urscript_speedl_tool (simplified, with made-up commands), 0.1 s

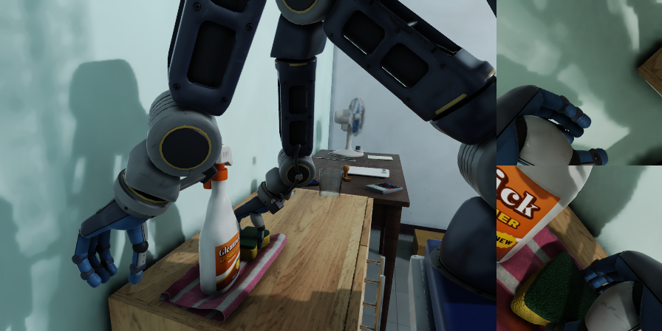R -3 324 641, 0 100 0, -90 0 43, 38, tips 13 13 105, 18 64 106, 4 63 106, -11 66 103. L -166 221 351, 0 100 0, 96 0 -27, 25, tips 12 -20 105, 17 -58 105, 3 -58 105, -11 -58 102. Camera 352, 0 22 98, 100 0 0

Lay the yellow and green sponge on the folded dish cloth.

right: speedl(in_tool([0.003, -0.004, 0.010, 0.00, 0.00, 0.00]), a=5)
right: rq_move(183)
right: set_thumb([0.000, 0.000, 0.000])
right: set_index([0.000, 0.000, 0.000])
right: set_middle([0.000, 0.000, 0.000])
right: set_ring([0.000, 0.000, 0.000])
left: speedl(in_tool([0.000, 0.000, 0.000, 0.00, 0.00, 0.00]), a=5)
left: rq_move(176)
left: set_thumb([0.000, 0.000, 0.000])
left: set_index([0.000, 0.000, 0.000])
left: set_middle([0.000, 0.000, 0.000])
left: set_ring([0.000, 0.000, 0.000])
